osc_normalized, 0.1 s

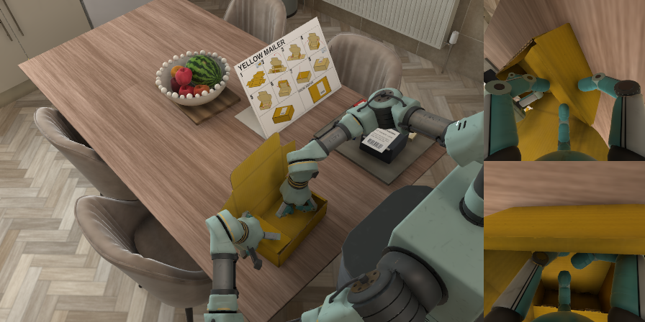R 477 -7 16, 9 10 -99, -90 43 -4, 11, tips 0 2 144, 17 10 108, -16 9 108. L 448 144 70, 6 -53 -85, -9 84 -53, 47, tips 0 31 133, 27 -17 132, -27 -16 132. Base. Camera -47 526 1127, 54 -38 -75, -66 -75 -9

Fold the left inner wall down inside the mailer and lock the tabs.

[0.000, 0.000, 0.000, 0.000, 0.000, 0.000, 0.66, 0.000, 0.000, 0.000, 0.000, 0.000, 0.000, 0.000, 0.000, 0.000, 0.000, -0.005, -0.053, 0.114, 0.015, 0.000, 0.34, 0.000, 0.000, 0.000, 0.000, 0.000, 0.000, 0.000, 0.000, 0.000, 0.000, 0.000, 0.000]
